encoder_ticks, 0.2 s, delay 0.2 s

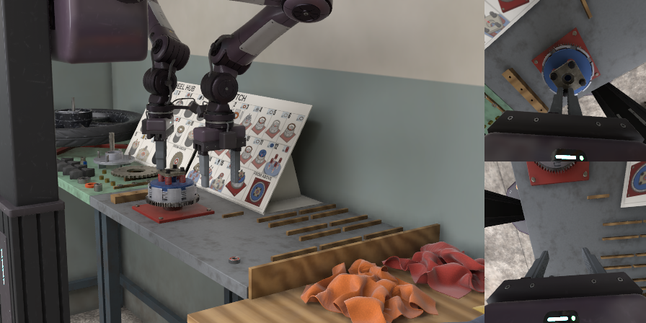R joints 83 36 -121 124 -62 -24 83, 288 -127 130, 0 0 -100, 100 0 0, 66. L joints 85 31 -128 125 -58 -25 -41, 267 125 123, -1 0 -100, -62 -78 0, 9. Torso joints 880. Base. Camera -521 -1466 508, 53 82 -21, 84 -54 0
2987,2453,670,3453,1341,1771,2996,66,3020,2405,596,3470,1390,1766,1585,9,880,0,0,2048

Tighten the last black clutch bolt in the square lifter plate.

2988,2452,671,3454,1340,1771,2998,66,3021,2410,595,3469,1395,1776,969,0,880,0,0,2048
